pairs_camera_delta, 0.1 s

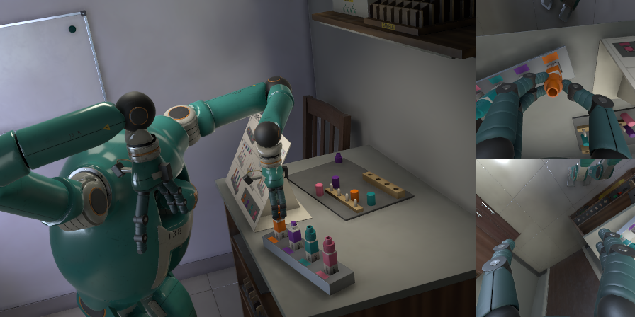R -151 130 1045, 15 92 37, 37 -40 84, 126, tips 0 -75 146, 12 74 147, -12 74 147. L 112 150 1512, 14 92 37, -10 -36 93, 16, tips 0 16 144, 12 -18 146, -12 -18 146. Base. Camera 832, -14 -92 -37

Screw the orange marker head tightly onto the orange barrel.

R: position x=+0 y=+0 z=+0 | L: position x=+0 y=+0 z=+0 rotation rx=+0.0 ry=-0.4 rz=-0.1 grip=-15 thumb thumb_x=+0 thumb_y=-20 thumb_z=-10 index index_x=+0 index_y=+18 index_z=-7 middle middle_x=+0 middle_y=+18 middle_z=-7 | base forward=+0 left=+0 turn_left=+0.0
